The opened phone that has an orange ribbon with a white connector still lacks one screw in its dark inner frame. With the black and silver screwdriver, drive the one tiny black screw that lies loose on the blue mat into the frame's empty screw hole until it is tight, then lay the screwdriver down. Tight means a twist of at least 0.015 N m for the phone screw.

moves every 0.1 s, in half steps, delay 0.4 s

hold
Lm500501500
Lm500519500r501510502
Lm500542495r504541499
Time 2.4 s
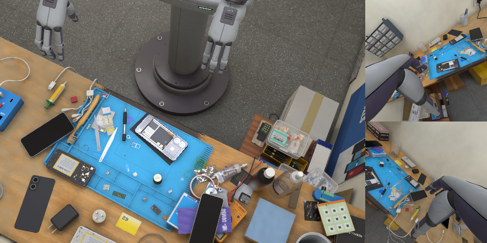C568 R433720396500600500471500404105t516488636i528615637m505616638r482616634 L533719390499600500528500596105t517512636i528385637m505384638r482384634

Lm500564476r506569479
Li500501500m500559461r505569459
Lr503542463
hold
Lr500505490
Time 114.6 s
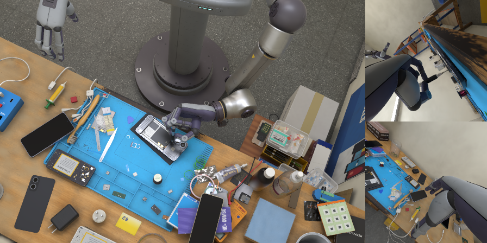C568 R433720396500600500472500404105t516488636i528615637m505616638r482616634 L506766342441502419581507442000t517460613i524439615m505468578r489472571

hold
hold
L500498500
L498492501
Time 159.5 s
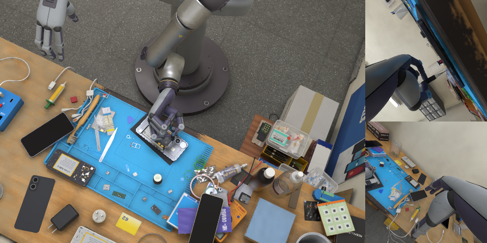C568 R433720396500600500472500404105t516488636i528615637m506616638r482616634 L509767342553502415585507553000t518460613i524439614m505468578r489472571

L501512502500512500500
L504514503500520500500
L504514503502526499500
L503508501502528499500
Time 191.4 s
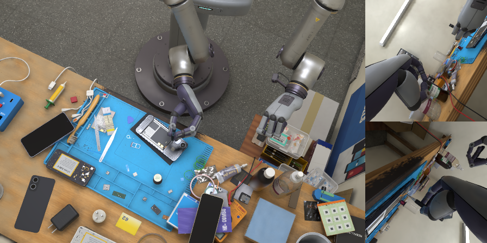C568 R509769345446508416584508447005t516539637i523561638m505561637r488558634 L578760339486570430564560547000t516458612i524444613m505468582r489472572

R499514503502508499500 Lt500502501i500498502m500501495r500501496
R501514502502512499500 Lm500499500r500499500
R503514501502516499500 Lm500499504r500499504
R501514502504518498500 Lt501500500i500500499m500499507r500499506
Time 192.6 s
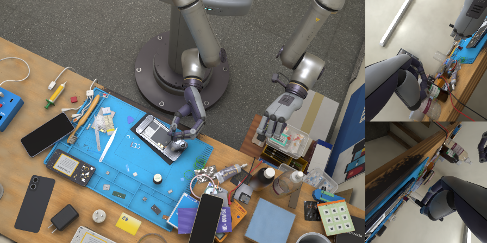C568 R509769345433507426574508433005t516539637i523561638m506561637r488558634 L578760339486570430564560547000t516456611i523446611m506468584r489471574

R499514503503504501500 Lt501494497i500505496
R501514502503508501500 Lt502490495i500508494m500500501r500500501
R503514501502516499500 Lt502493497i500507496m500500496r500500496
R503514501504520498500 Lt501498499i500502499m500501495r500500495
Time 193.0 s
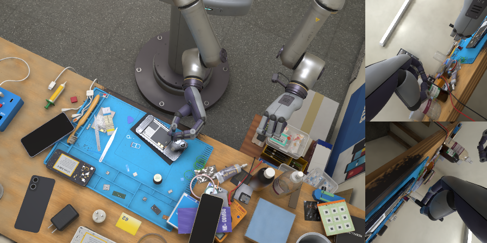C568 R509769345432508427573508432005t516539637i523561638m506561637r488558634 L578760339486570430564561547000t516458612i524444613m505468582r489472572

R504514500504522498500 Lt500502501i500498502m500501495
R504514498502524499500 Lm500500498r500500499
R504514500502520499500 Lm500499503r500500503
R503514501504514498500 Li500500499m500499506r500500505
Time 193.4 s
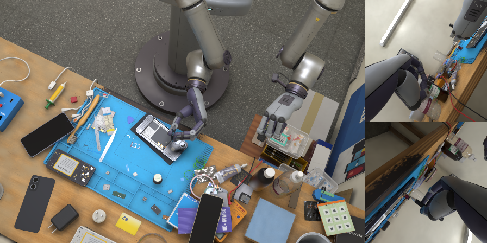C568 R509769345426507433567508427005t516539637i523561638m506561637r488558634 L578760339486570430564560547000t516456611i523446611m506468583r489472573

R501514502504508498500 Lt501496498i500504497m500499506r500500505
Lt502492495i500508494m500500501r500500501
Lt502492495m500500497r500500497
Lt501496498i500503498m500501495r500500495
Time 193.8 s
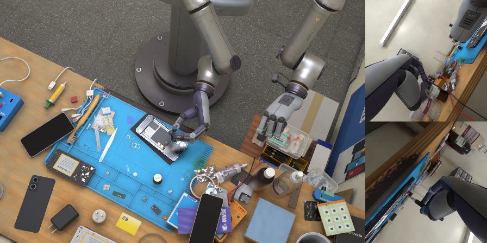C568 R509769345417508445556508417005t516539637i523561638m505561637r488558634 L578760339486570430564560547000t516458612i524444613m505468582r489472572

Rt508534484r500496498 Lt501500500i500499500m500501495r500500495
R499510503 Lt500502501i500497501m500501496
R498504501 Lt500502501m500500501r500500501
R500500500 Li500499501m500499505r500499504
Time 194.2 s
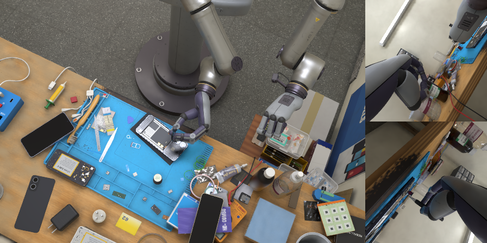C568 R509769345416508447554508416005t516539637i523561638m505561637r488558633 L578760339486570430564560547000t516456611i523447611m505467583r489472574

R499494498 Lt501498499i500503499m500499507r500499506
R498492501500490500500 Lt501493496i499507496m500499504r500500504
R495494503500474500500m500492496r500497499 Lt502491495i500508494m500500499r500500499
R494496505500462500500 Lt501495497i500504497m500501495r500501495
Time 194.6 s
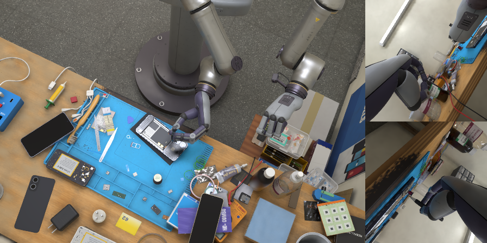C568 R509768345416508447554508416005t516539637i523561638m505561637r488558633 L578760339486570430564560547000t516458612i524444612m505468579r489472570

R492498506500456500500 Lt501500500i500499500m500501495
R492500506500452500500 Lt500502501i500498502m500501495
R489500505500450500500 Li500498501m500500501r500499501
R491500504500450500500 Lm500499505r500499504
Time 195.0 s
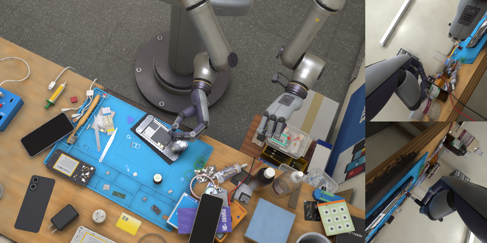C568 R509767345423509437564509424005t517540637i523562638m505561637r488558633 L578760339486570430564561547000t516456611i523446611m505467584r489471574

R490502503500450500500 Lt501498499i500502499m500499507r500499506
R489502501500456500500 Lt501493496i499506496m500499504r500500503
R491502500500462500500 Lt502491495i500508494m500500499r500500499
R496502500500476500500 Lt501495497i500504497m500501495r500500495
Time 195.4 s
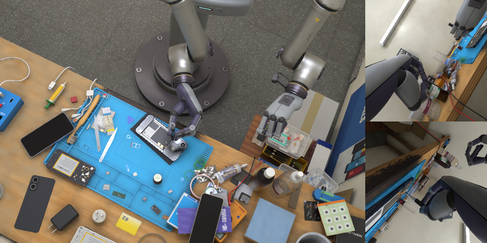C568 R509767345451509413587509451005t517540637i523562638m505561637r488558633 L578760339486570430564561547000t516458612i524444613m505468581r489472572

R496502500500490500500t505534484 Lt501500500i500500501m500501495
R499500498 Lt500502501i500498502m500501495r500501496
Li500498501m500500501r500500501
Lm500499504r500500504
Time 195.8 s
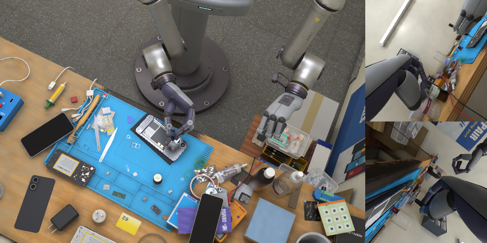C568 R508768346479510403598509480005t518540637i523562638m505560637r488558633 L578760339486570430564561547000t516456611i523446611m505468585r489471575

Lt500499500m500499507r500499506
Lt501495498i500504497m500499505r500500504
Lt502491495i500508494m500500501r500500499
Lt501493496i499507495m500501495r500500495
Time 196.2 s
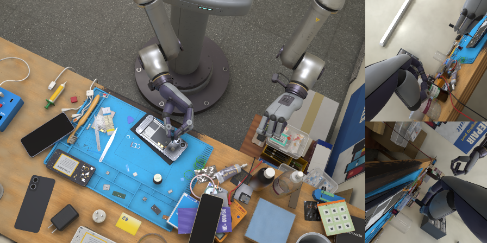C568 R508768346481510402598509482005t517540637i523562638m505561637r488558633 L578760339486570430564560547000t516458612i523445613m505469580r489472571

R500500500501500502500 Lt501498499i500502499r500500495
R502500499502500504500 Lt500502501i500498502m500501495r500501496
Rt504533484 Lt500503501m500500498r500500499
Li500498501m500499502r500500503
Lt501500500i500500499m500499506r500499505
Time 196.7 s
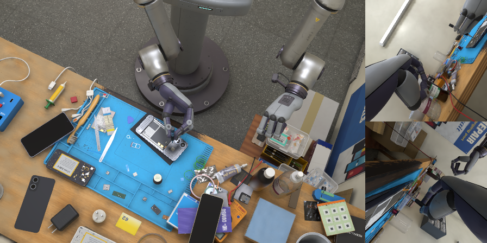C568 R508768345481510402598509482005t517540637i523562638m505561637r488558633 L578760339486570430564560547000t516456611i523446611m506468585r489471574

Lt501495498i500504497r500500505
Lt502491495i500508494m500500501r500500501
Lt501491495m500500497r500500497
Lt501495498i500504498m500501495r500500495
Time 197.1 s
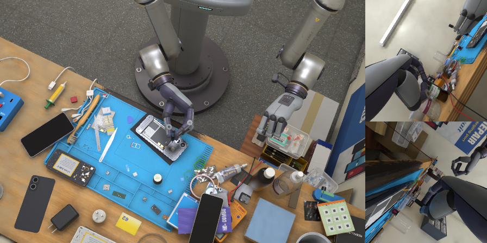C568 R509768345481510402598510482005t517540637i523562638m506561637r488558633 L578760339486570430564560547000t516458612i524444613m506468581r489472571

Lt501500500i500500501m500501495r500501496
R497502499498500501500 Lt500502501i500498502m500500496r500501497
Li500498501m500499501r500500501
Lt500501500m500499505r500499504
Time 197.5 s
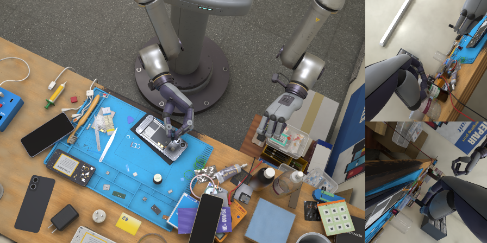C568 R509768345481510402598510482005t517540637i523562638m505561637r488558633 L578760339486570430564560547000t516456611i523446611m505468584r489472574

Lt500500499i500500499m500499507r500499506
Lt501495497i500504496
Lt501492495i499508494m500500501r500500501
Lt502492496m500501496r500500497
